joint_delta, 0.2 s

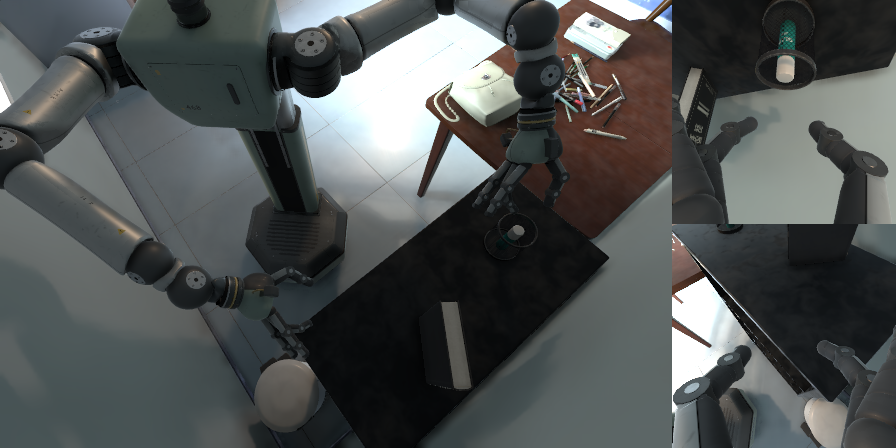R joints 108 2 -121 81 -4 26 -170, 547 256 80, -6 79 -61, 100 8 0, 69, tips 0 -44 145, 23 102 129, 0 43 146, -23 102 129. L joints 84 130 -64 111 -62 10 6, 331 697 179, 68 19 -71, -27 96 0, 53, tips 0 36 145, 23 -100 132, 0 -35 147, -23 -97 133. Torso joints 809. Camera 667 372 793, -39 -9 -92, -10 99 -6

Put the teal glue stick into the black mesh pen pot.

R500499500498499501501501t500500500i500499500m500500500r500499500 L494502526498481513503502t500501500i500498498m500499500r500495496 T499
